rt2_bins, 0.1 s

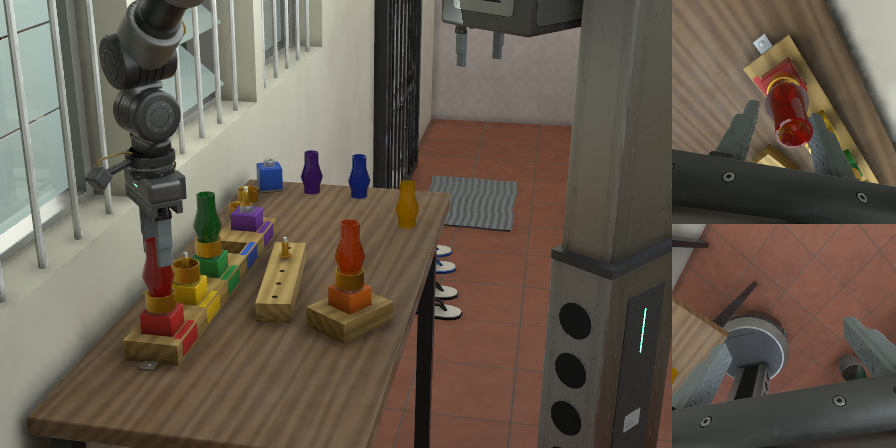R 515 -367 1057, 0 0 -100, 0 -100 0, 110. L 240 644 959, 0 0 -100, 98 -19 0, 48. Base. Camera -908 1288 1511, 70 -61 -37, -65 -76 -1

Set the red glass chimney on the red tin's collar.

0 128 128 128 128 128 128 0 128 127 137 128 128 128 145 128 128 128
